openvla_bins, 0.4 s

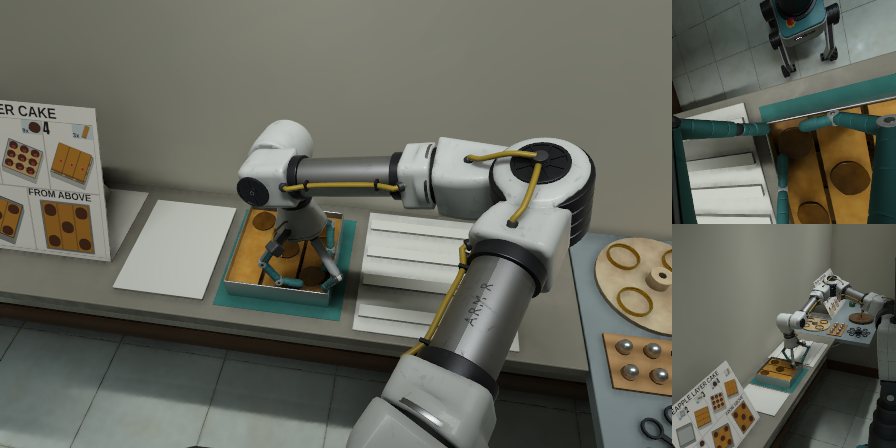R -31 118 917, 16 77 61, -57 -44 70, 45, tips 0 -27 170, 27 13 171, -26 13 171. Base. Camera 1610, -2 -64 -77

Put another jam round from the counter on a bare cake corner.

127 123 123 128 128 128 82 128 122 140 135 132 141 121 132 141 128 128 128
